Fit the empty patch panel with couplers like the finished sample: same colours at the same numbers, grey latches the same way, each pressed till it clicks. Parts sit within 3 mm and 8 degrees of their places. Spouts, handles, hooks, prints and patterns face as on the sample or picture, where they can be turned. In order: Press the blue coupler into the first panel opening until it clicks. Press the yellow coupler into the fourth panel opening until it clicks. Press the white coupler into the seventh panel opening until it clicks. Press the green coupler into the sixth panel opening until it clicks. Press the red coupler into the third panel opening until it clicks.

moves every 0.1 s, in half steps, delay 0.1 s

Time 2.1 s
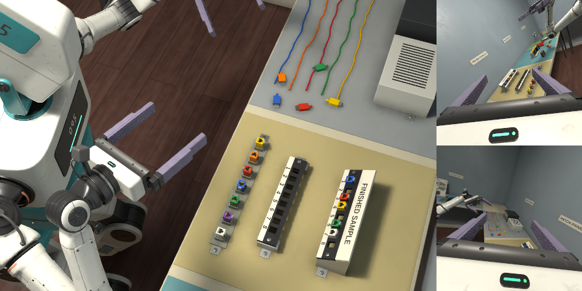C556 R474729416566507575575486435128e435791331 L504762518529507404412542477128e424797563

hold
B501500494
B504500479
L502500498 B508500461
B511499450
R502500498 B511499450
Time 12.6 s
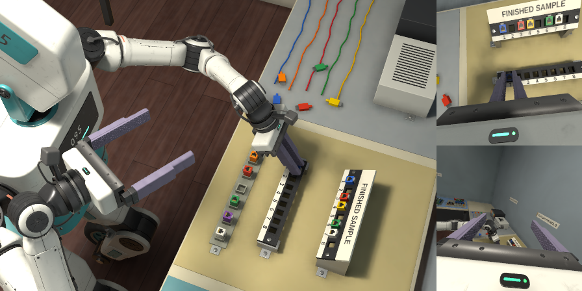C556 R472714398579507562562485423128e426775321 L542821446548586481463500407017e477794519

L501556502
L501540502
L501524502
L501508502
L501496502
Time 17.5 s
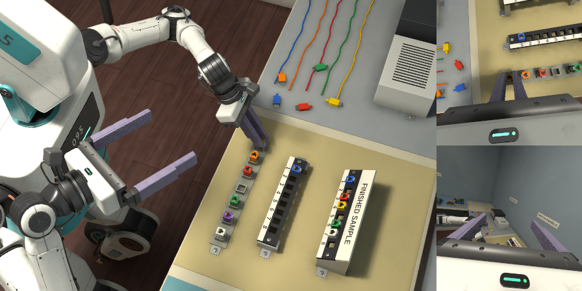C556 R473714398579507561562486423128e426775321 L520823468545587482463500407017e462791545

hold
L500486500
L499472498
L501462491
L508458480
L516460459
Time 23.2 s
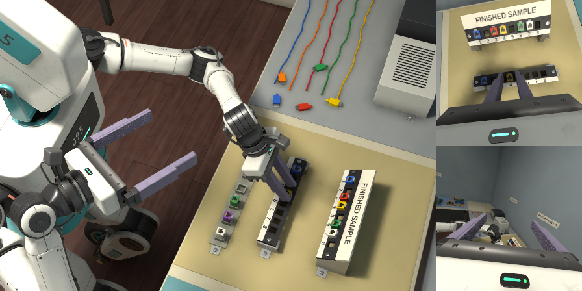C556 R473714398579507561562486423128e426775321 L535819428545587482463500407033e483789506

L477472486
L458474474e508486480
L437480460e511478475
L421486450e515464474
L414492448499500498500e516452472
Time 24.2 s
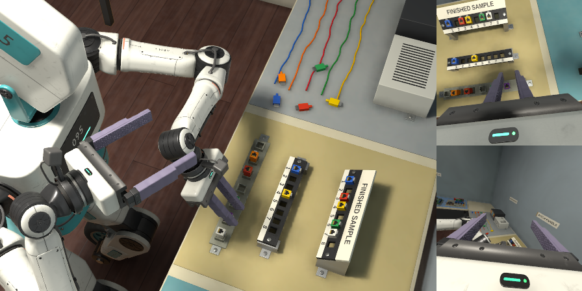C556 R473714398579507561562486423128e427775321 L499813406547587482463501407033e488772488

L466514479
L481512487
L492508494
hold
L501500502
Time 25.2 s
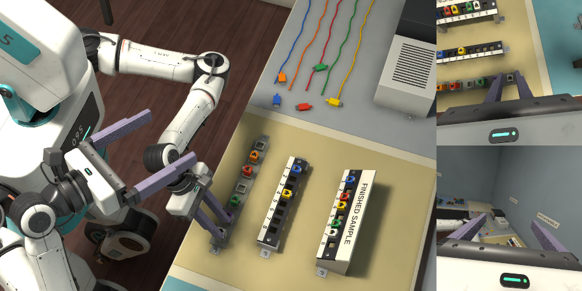C556 R473714398579507561562486423128e426775321 L494820403546587482463500407033e488774485

L500522500
hold
L500502500
L500500500499500498467
hold
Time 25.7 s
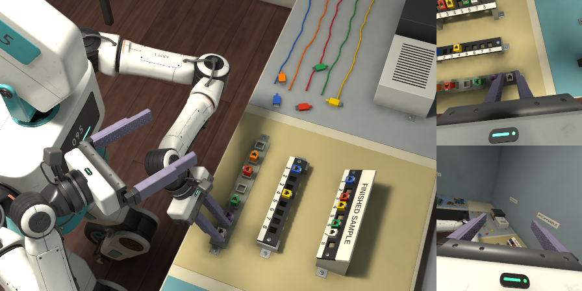C556 R473714398579507561562486423128e426775321 L494823403547586482463500407033e488776485

hold
hold
hold
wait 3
L500484500
L502470499
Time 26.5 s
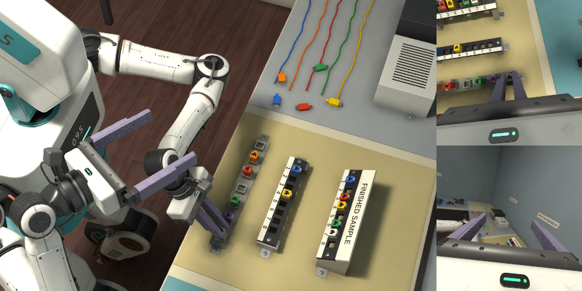C556 R473714398579507561562486423128e426775321 L494823403547586482463500407017e488775485

L509460501
L520456504
L547456510
L571464517
L586474520
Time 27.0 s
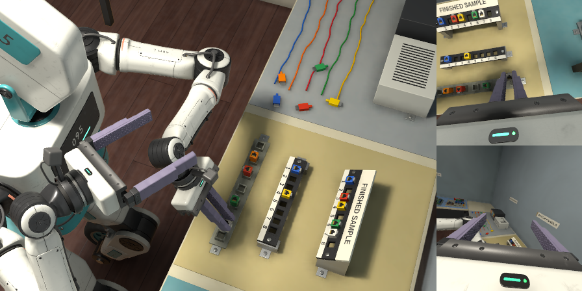C556 R473714398579507561562486423128e426775321 L502812404547586482463500407017e489769489

L591486521
L586496519
L576504515
L559512513
L538520509
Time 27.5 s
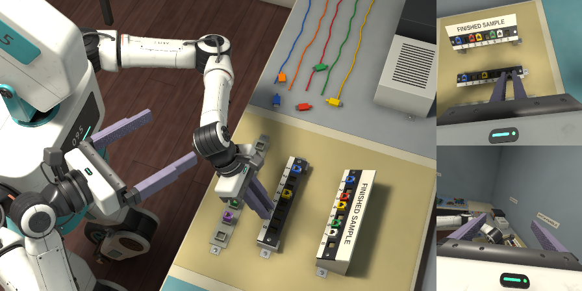C556 R473714398579507561562486423128e426775321 L525810410547587482463500407017e489768495

L520526504
L507526502
L501516502
hold
hold
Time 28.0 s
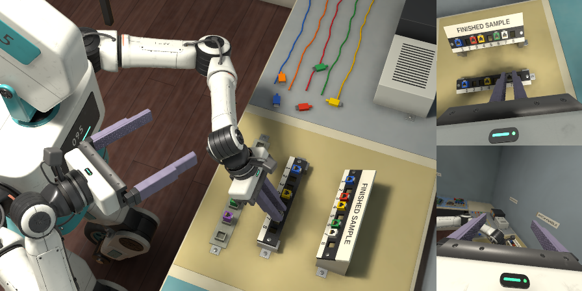C556 R473714398579507561562486423128e426775321 L528815411547586482463500407017e489771497

hold
L497508499
L497516499498500501500
L499518496
L501514496
L501514497
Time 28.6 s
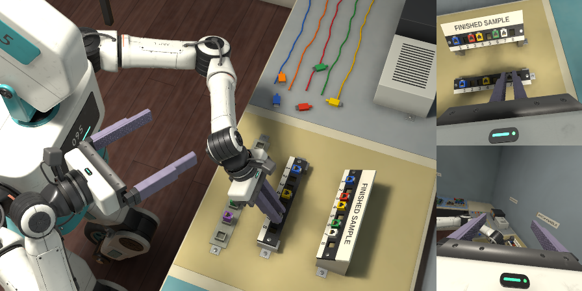C556 R473714398579507561562486423128e426775321 L528817410547586481463500407017e488772497

hold
hold
L500510500
L500522500
L500530500
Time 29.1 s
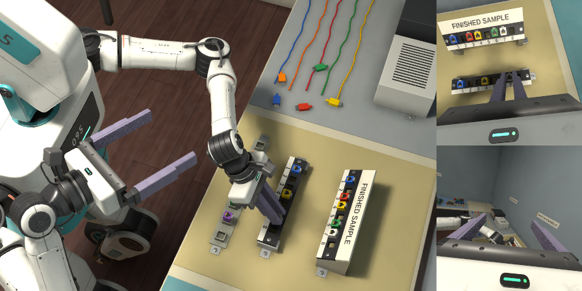C556 R473714398579507561562486423128e426775321 L528820410547586481463500407017e488774497

L500530500
L500542500
L500554500
L500558500
L500554500
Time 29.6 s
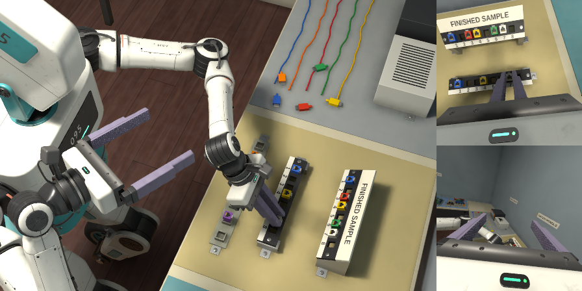C556 R472714399579507562562485423128e426775321 L528822410549585480463499407017e488775497

L500540500
L500524500
L500508500
L499494498
L499492498
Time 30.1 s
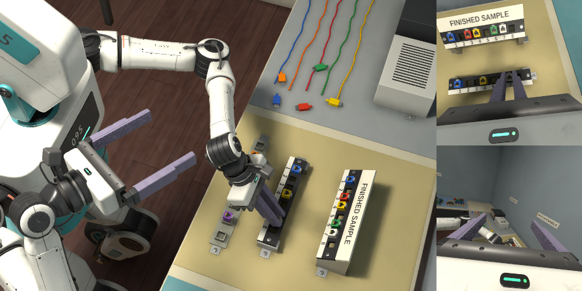C556 R473714398579507561562486423128e426775321 L528822410548585480463500407017e488775497

hold
hold
hold
L499492498501500504516
hold
hold
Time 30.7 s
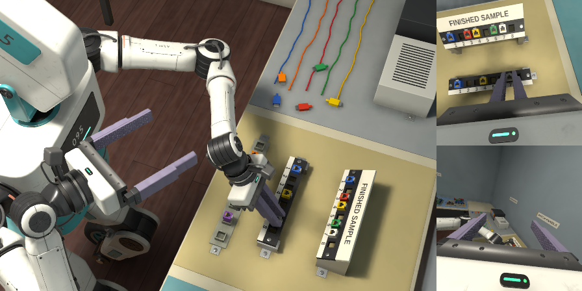C556 R473714398579507561562486423128e426775321 L528822410547586481463500407017e488774497

hold
L499500503
hold
L501496502
L500484500
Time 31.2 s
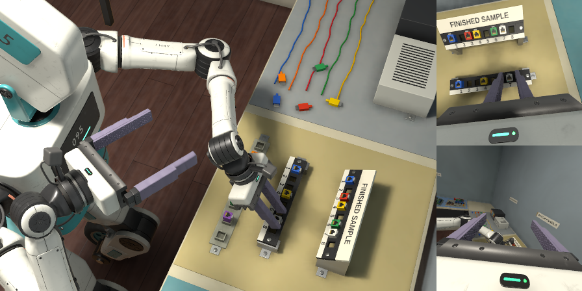C556 R473714398579507561562486423128e426775321 L528820410547586481463499407033e488773497

L493474504
L482468510
L469470521
L449478531
L435488540
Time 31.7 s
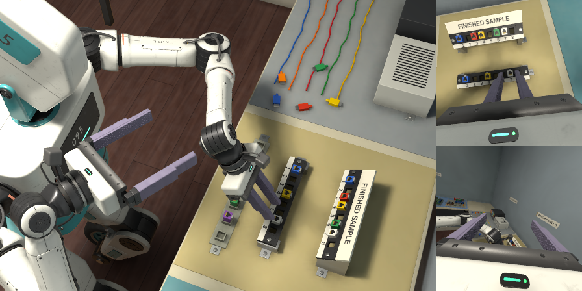C556 R473714398579507562562486423128e426775321 L521813414547586481463499407033e488771501

L429496542
L433504540
L444512535503500503500e496502527
L458516526e497500518
L471518516
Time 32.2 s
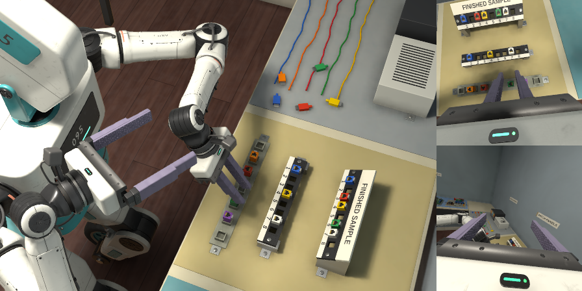C556 R473714398579507562562486423128e426775321 L505814424546587481463500407033e487771509

L486514509
L495508504
hold
hold
hold
L499518498
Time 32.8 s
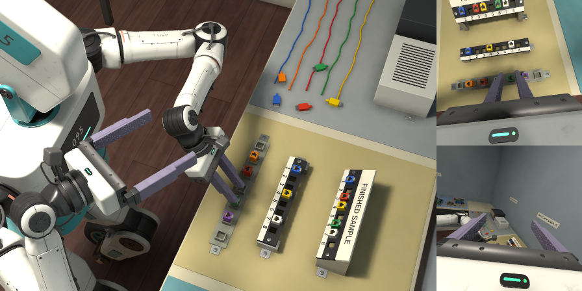C556 R473714398579507561562486423128e427775321 L503816425546587482463500407033e487772510

L499534498
L500536500
L500528500
L500516500
hold
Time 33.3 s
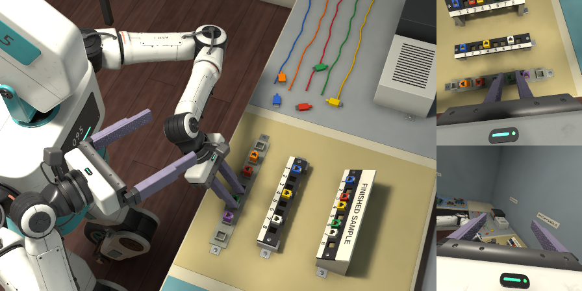C556 R473714398579507561562486423128e427775321 L503823425546587482463500407033e486776510

hold
L500500500500500500467
hold
hold
hold
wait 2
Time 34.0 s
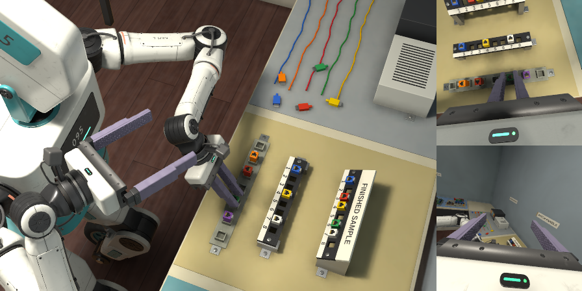C556 R473714398579507561562486423128e426775321 L503823425546587482463500407022e486776510

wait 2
L500484500
L500470500
L502468499500504500500
L506472498500510500500
L510474497498520501500
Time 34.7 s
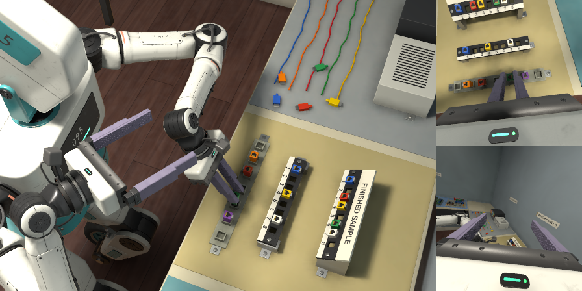C556 R473714398579507561562486423128e426775321 L504817425545587480460500409022e487773511

L513476496500530500500
L518480492500536500500
L520484491500538500500
L522486491498540501500
L524488490498540501500
